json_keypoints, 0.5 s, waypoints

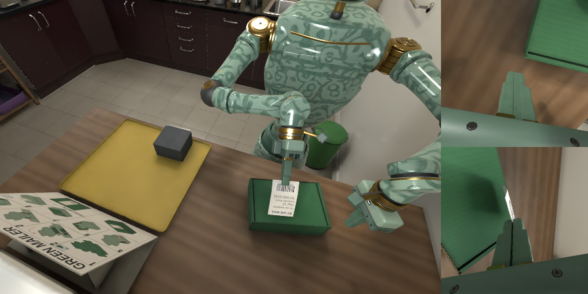R 587 -32 182, 68 16 -72, 69 18 70, 0. L 636 159 148, 12 -10 -99, -96 -26 -9, 0. Base. Camera 940 -121 702, -61 -19 -77, -32 95 2
{"right": {"points": [505.6, -51.9, 267.8, 580.1, -34.3, 174.9, 594.0, -30.6, 188.9]}, "left": {"points": [621.9, 171.3, 266.3, 626.6, 156.8, 146.8, 645.8, 162.0, 148.6]}, "base": [0.0, 0.0, 0.000]}

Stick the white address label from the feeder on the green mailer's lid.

{"right": {"points": [497.2, -40.8, 261.7, 574.1, -21.0, 171.2, 587.5, -17.3, 185.6]}, "left": {"points": [621.8, 171.1, 266.4, 626.6, 156.6, 146.9, 645.8, 161.9, 148.8]}, "base": [0.0, 0.1, 0.000]}
